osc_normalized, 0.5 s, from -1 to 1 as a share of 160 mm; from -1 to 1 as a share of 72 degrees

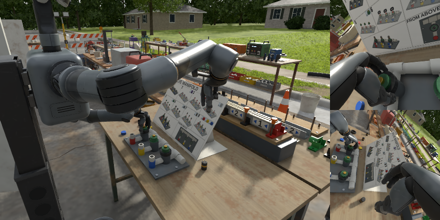R 520 -362 369, 0 0 -100, 54 84 0, 46, tips 17 16 124, 26 78 125, 6 78 125, -13 40 67. L 454 74 87, -1 0 -100, -82 -57 0, 56, tips 17 -12 124, 27 -84 125, 6 -85 125, -13 -40 67. Base. Camera -14 -903 665, 49 78 -39, 85 -53 0

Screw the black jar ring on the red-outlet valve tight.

[0.000, 0.000, 0.000, 0.000, 0.000, 0.000, 0.05, 0.000, 0.000, 0.000, 0.000, 0.000, 0.000, 0.000, 0.000, 0.000, 0.000, 0.000, 0.000, -0.009, 0.014, -0.004, -0.004, -0.004, -0.656, 0.24, 0.011, -0.159, -0.030, -0.007, 0.091, -0.006, 0.000, 0.084, -0.014, 0.001, 0.002, -0.017, 0.000, 0.000, 0.000]
